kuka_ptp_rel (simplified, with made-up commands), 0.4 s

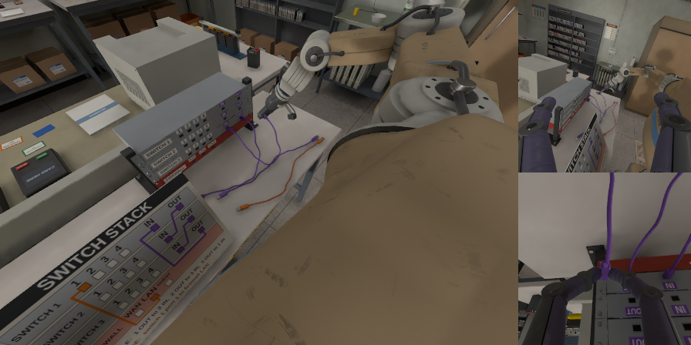R joints 91 84 -105 105 -47 -17 25, 422 -520 947, 51 -6 -86, 17 99 3, 6, tips 0 -12 145, 0 12 146. L joints 36 75 -2 130 -31 37 -152, 318 179 1325, 20 -98 -7, -93 -21 30, 126, tips 0 75 146, 0 -74 147. Torso joints 557. Base. Head -50 56. Camera 62 -55 1414, 36 -43 -83, -77 -64 0

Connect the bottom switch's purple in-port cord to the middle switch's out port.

R: PTP_REL {A1 6.37, A2 -6.22, A3 -4.14, A4 -3.91, A5 -0.14, A6 6.17, A7 -4.97}
R: GRIP(0.0)
R: SET_thumb({thumb_x 0.0, thumb_y -15.0, thumb_z 11.1})
R: SET_index({index_x 0.0, index_y 19.2, index_z 18.0})
L: PTP_REL {A1 -0.29, A2 0.08, A3 0.18, A4 0.10, A5 0.13, A6 -0.02, A7 -0.01}
